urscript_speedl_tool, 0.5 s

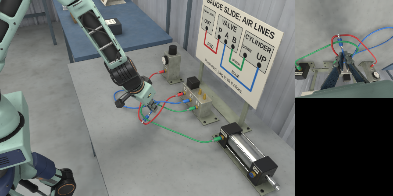R 18 663 740, 32 87 37, -75 0 66, 5. Base. Camera 760, 0 64 77, 100 0 0

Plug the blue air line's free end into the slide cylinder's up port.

speedl(in_tool([-0.027, 0.015, 0.012, 0.00, 0.00, 0.00]), a=5)
rq_move(255)
set_base([0.000, 0.000, 0.000])
